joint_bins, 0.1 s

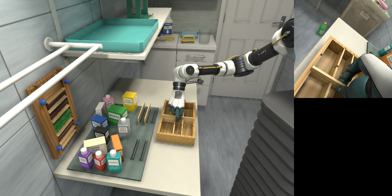R joints -2 47 102 80 -76 -61, 374 -349 66, 0 2 -100, 39 92 2, 0, tips 15 41 124, 20 55 125, 7 55 125, -10 43 56, -22 41 51. Torso joints 437. Base. Camera 657 422 696, -13 -83 -54, -99 17 -2

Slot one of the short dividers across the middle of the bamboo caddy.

128 126 125 126 128 126 0 128 126 129 128 129 129 128 128 128 128 128 128 128 128 128 128 128 128 128
